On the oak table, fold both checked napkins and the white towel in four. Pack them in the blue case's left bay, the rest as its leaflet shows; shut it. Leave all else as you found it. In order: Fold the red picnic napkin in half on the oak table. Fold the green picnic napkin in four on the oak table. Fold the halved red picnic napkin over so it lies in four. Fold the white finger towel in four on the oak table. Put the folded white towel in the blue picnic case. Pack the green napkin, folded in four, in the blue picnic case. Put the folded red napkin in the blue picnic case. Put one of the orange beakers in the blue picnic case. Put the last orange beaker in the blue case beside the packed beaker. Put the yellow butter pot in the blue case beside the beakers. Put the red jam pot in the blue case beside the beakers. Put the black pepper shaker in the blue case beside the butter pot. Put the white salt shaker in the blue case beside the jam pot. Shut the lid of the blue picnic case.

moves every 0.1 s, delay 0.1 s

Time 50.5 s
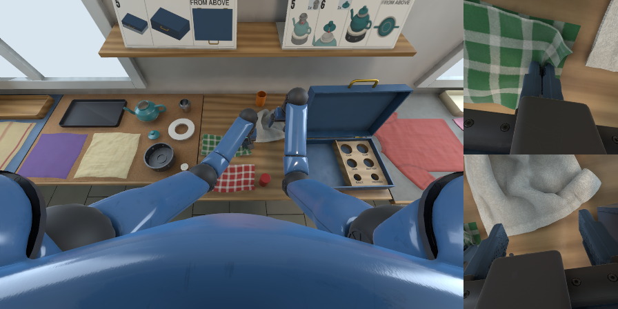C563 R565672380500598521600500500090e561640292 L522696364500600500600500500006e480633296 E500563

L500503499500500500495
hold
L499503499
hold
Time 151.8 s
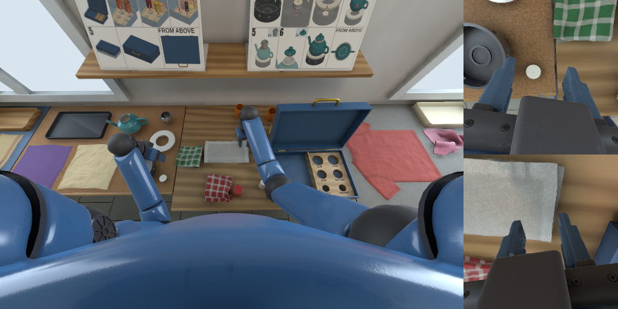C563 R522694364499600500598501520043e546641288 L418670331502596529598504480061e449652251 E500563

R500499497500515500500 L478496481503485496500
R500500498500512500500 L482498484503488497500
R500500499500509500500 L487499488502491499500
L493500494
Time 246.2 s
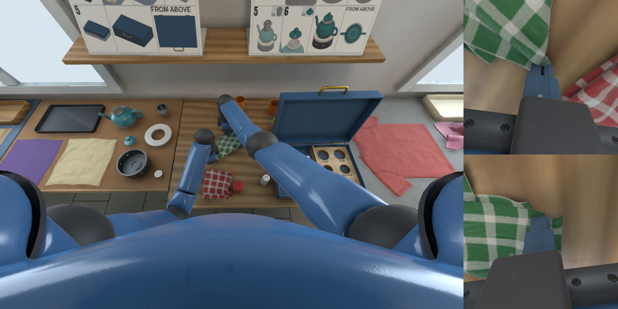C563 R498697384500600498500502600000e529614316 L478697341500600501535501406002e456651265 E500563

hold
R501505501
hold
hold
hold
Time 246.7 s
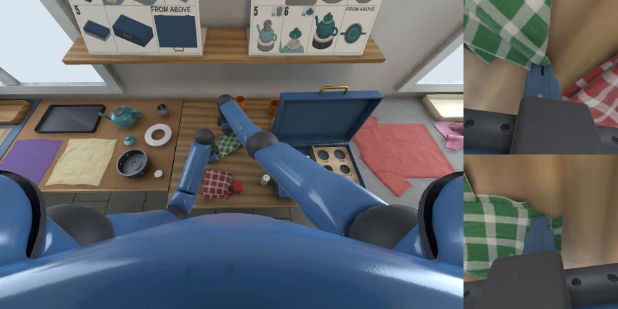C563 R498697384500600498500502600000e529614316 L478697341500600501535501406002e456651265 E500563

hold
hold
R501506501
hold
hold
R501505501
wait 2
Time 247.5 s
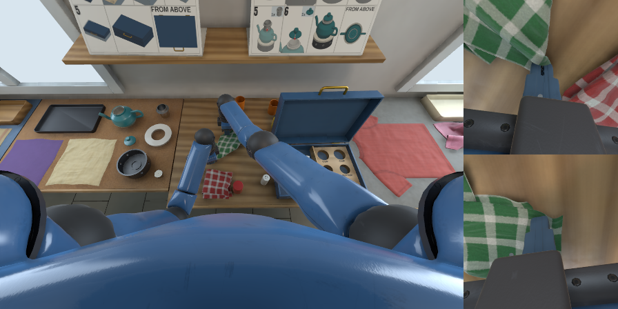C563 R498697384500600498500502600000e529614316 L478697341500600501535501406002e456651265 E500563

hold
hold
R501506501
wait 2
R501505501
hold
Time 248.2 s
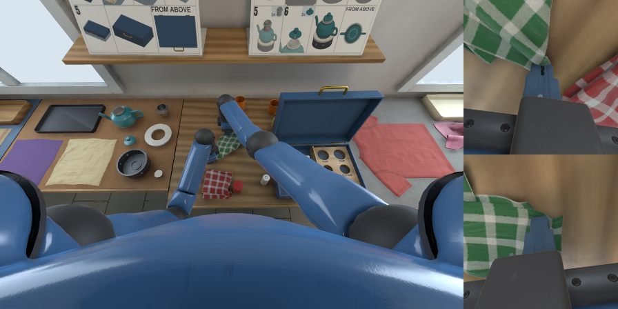C563 R498697384500600498500502600000e529614316 L478697341500600501535501406002e456651265 E500563

hold
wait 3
R501506501
hold
hold
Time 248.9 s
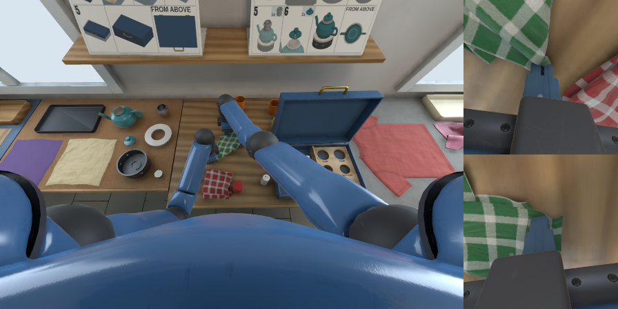C563 R498697384500600498500502600000e529613316 L478697341500600501535501406002e456651265 E500563

R501505501
hold
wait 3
R501506501
hold
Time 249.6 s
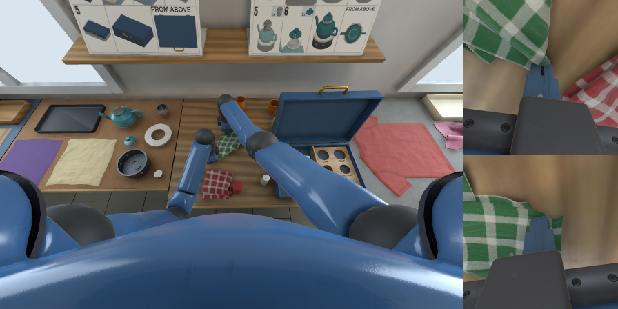C563 R498697384500600498500502600000e529614316 L478697341500600501535501406002e456651265 E500563

hold
hold
R501504501
R501502501501500500500
R501499501502500500500
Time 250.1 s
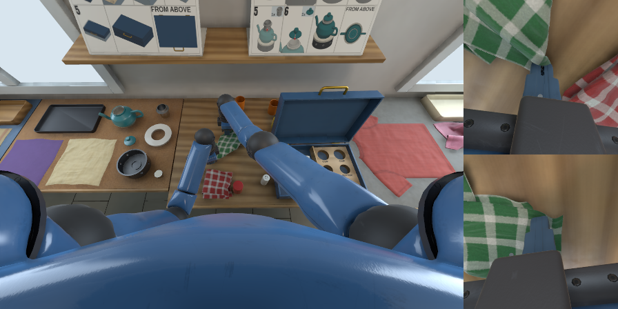C563 R498697384500600498500502600000e529615315 L478697340500600501535501406002e456651264 E500563

R501497500502500500513
R501495500502500500500
R502495499501500500527
R502495497
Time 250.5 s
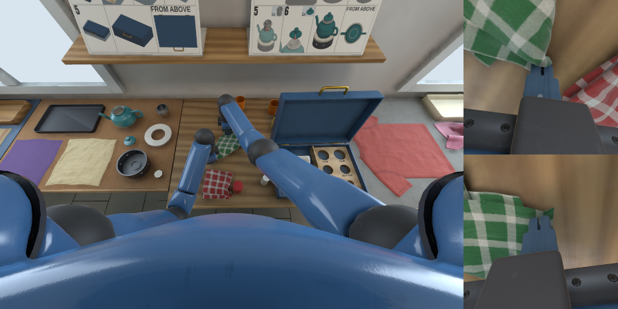C563 R499695383500600501500499600023e530620312 L478697340500600501535501406002e456651264 E500563

R503496496500500500518
R503497496
R503499497
hold
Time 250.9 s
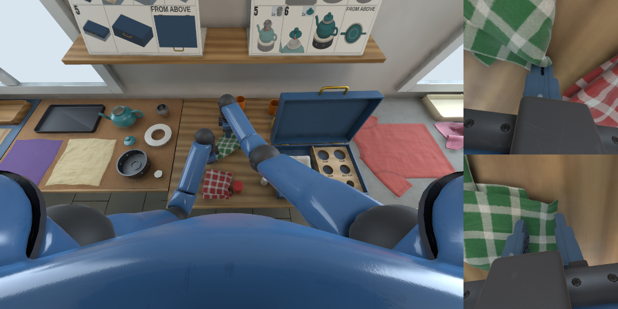C563 R500693381500600501500499600034e532623309 L478697340500600501535501406002e456651264 E500563

R500500500
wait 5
R500501501
hold
R500501501
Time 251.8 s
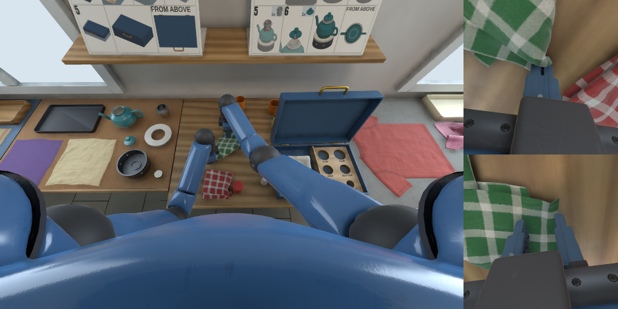C563 R500694381500600501500499600034e532623309 L478697340500600501535501406002e456651264 E500563

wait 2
R499501499
R498501497499500499500
R497502496498500499500
R496503496498500500500
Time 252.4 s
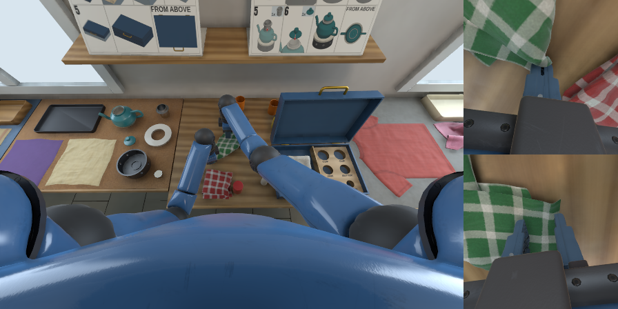C563 R499694380501600500500500600034e531623309 L478697340500600501535501406002e456651264 E500563

R497504497
R499505499499500500500
R500505500
R500504501
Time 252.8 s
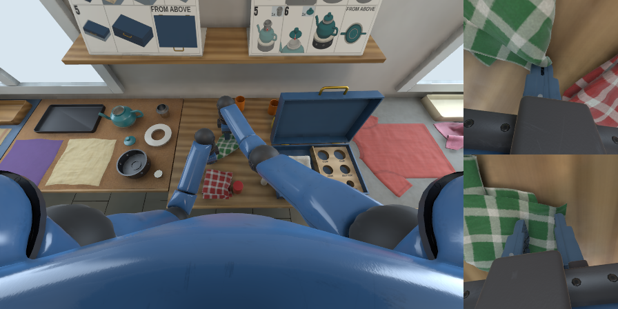C563 R498695379501600498500502600034e531622309 L478697340500600501535501406002e456651264 E500563

R500503501
hold
hold
hold
R500503500
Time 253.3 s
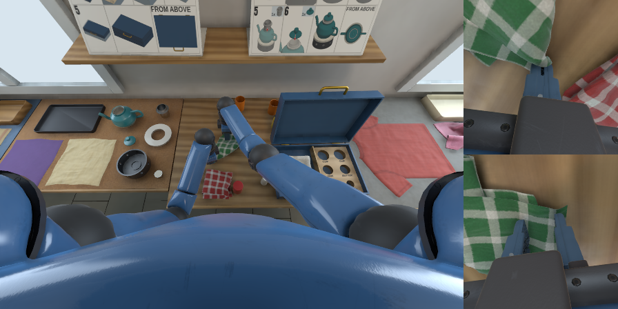C563 R498696379501600498500502600034e531622309 L478697340500600501535501406002e456651264 E500563

R500506500
R500508500
R500509500
hold
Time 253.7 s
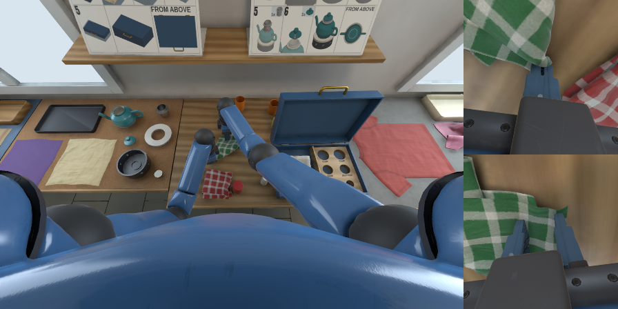C563 R498697380500600498500502600034e530621311 L478697341500600501535501406002e456651265 E500563

hold
hold
L499505500499500500500
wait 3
R501508499
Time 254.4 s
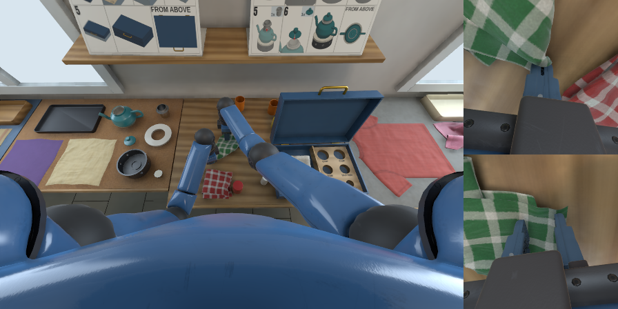C563 R498697380500600498500502600034e530621311 L478697341500600501535501406002e455651265 E500563

hold
R501508499499500500495
R501508498
R501508497499500500490
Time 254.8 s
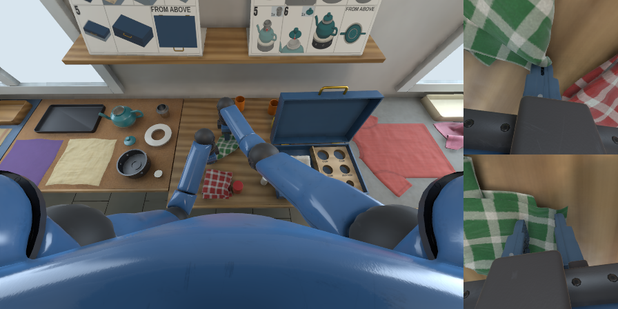C563 R498697380500600498500502600034e530622310 L478697341500600501535501406002e456651265 E500563

R501508496
R501507496499500499496
R501508496
R501508496499500500495
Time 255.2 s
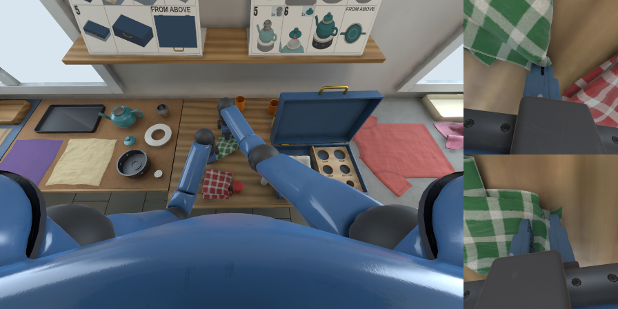C563 R498697379500600498500502600022e531623309 L478697340500600501535501406002e456651265 E500563

R501508495
R501508495499500499495
R501508495
R501508495499500499493
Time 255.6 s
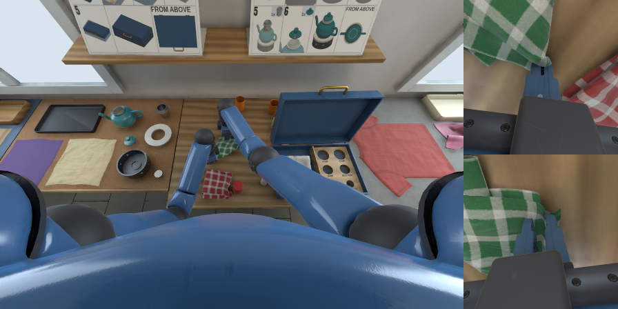C563 R498697378500600498500502600015e531624308 L478697340500600501535501406002e456651265 E500563

R501508494499500500493
R501509494499500500495
R501508495499500499495
hold
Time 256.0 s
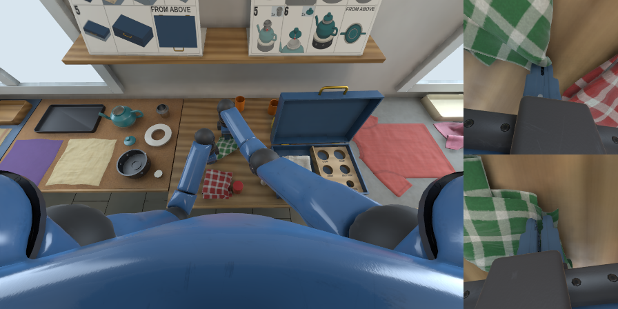C563 R498697377500600499500501600007e531625307 L478697340500600501535501406002e456651265 E500563

hold
L499504500
R501503497e501496500 L499500500e500495499
R501495497e501487500 L499491500e500487499
R501485498499500500500e501481500 L500481500e500480500
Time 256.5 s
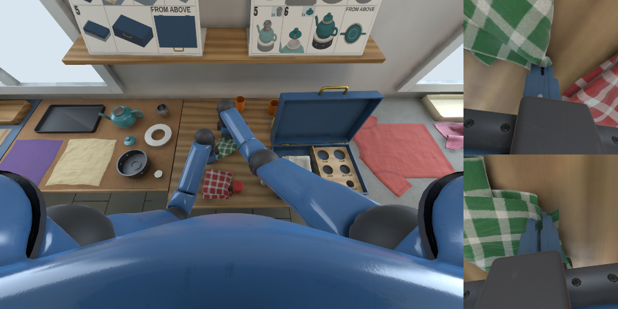C563 R498698376500600498500502600004e531624306 L478698340500600500535500406002e456650264 E500563

R501477498e501479499 L500475500e500478501
R501474499e500479499 L501475499e500478501
R500478499e500479500 L500478499e500479500
R500485500e499478501 L500485500e500480499
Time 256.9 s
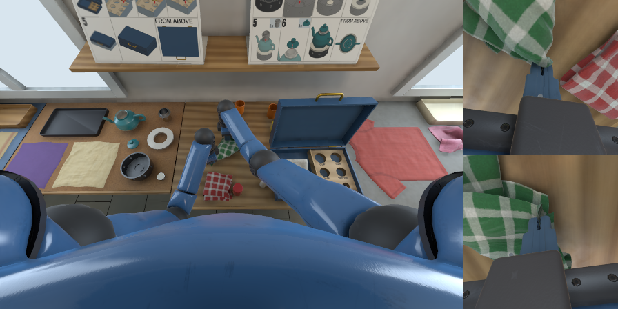C563 R498697376500600498500502600002e532625306 L478697340500600500535500406002e456649264 E500563

Re499486501 Le500488499
L500500500
R500500500
hold
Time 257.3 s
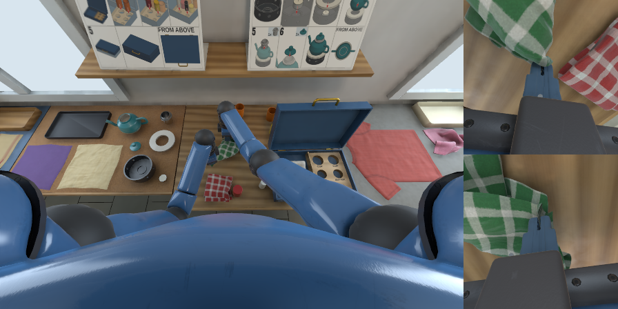C563 R498699376500600498500502600002e532625306 L478699340500600500535500406002e456651263 E500563

hold
R503498498501503500500 L499497501501501500500
R506496497502506500500 L497495504502502500500
R510494495503509501500 L496494506502502501500
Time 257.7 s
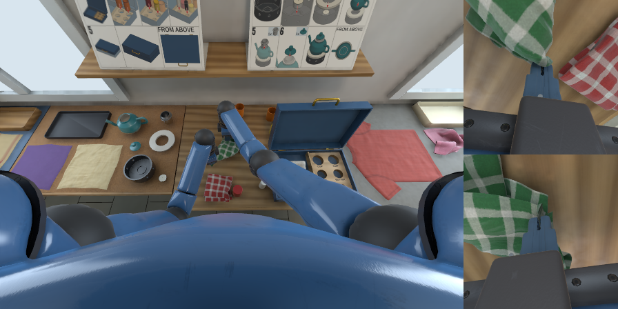C563 R500698375500600499504501600002e533628304 L478697340500600502533501406002e456651264 E500563

R513492494503511501500 L496492507503503501500
R514491494503512501500 L495491507504504500500
R513490494504512501500 L495491507504503500500
R512490494504512501500 L495491508503503501500
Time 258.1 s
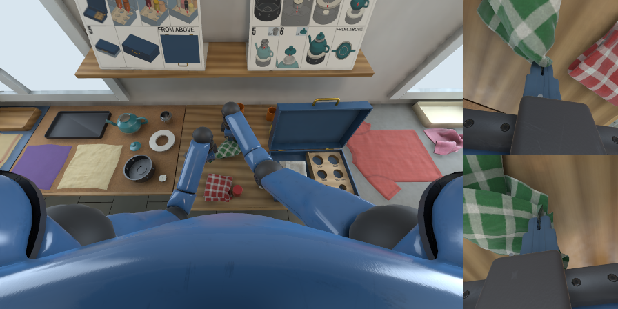C563 R505694373499600505522496597002e538635296 L476694344500600507529506404002e455651264 E500563

R512490495504512501500 L495490508503504501500
R511490496504512501500 L496490508504504500500
R510490496504513501500 L496490508504504500500
R509490497504513500500 L496490508503503500500
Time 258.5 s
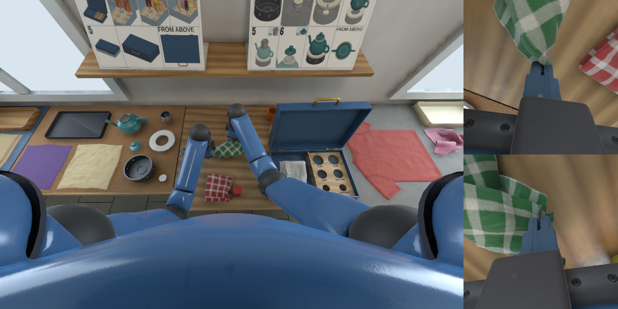C563 R510690371498599510538491592002e541640290 L474690347500599511524511404002e455650265 E500563

R508490497503512500500 L497490508503503501500
R507489499503512501500 L497490508504504501500
R507490499504512501500 L497489508504504500500
R505490500505511502500 L497489508505503501500
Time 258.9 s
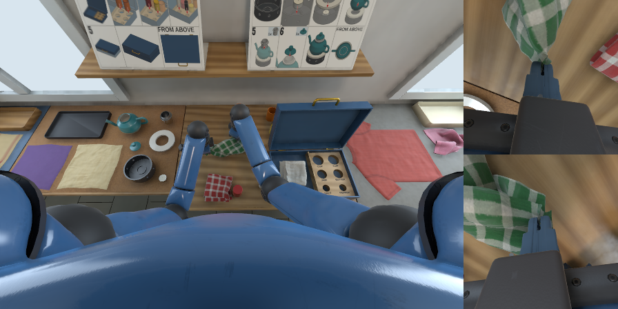C563 R513686370500599516555487583002e543642287 L473686350500599516518516403002e455650266 E500563

R504489500507510504500 L497488509507503501500
R504489500507510504500 L498489509507503501500
R504489500507510504500 L498489508507503501500
R504489500507510503500 L497489508507503502500
